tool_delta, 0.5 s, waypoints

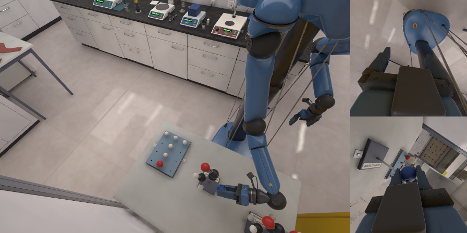R 168 856 112, -91 36 22, -42 -72 -55, 41. L 738 939 510, 0 100 0, -99 0 12, 94. Base. Camera 1002, -5 84 53, 100 6 0

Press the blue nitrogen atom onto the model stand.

R484500510499499500491 L500500500 B500500500
